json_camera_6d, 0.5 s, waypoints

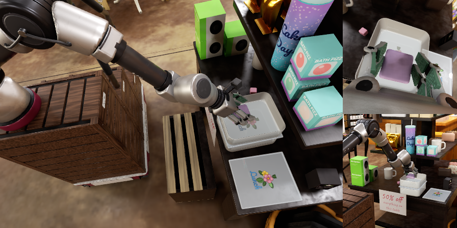R 247 -11 701, 76 23 61, 15 85 -51, 65. Camera 794, -14 -50 -85
{"arm": {"position": [0.247, -0.011, 0.701], "rotation": [0.630, -0.482, -0.609, 0.154, 0.846, -0.511], "gripper": 0.065}}

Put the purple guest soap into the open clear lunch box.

{"arm": {"position": [0.263, 0.006, 0.736], "rotation": [0.631, -0.479, -0.610, 0.146, 0.846, -0.512], "gripper": 0.056}}
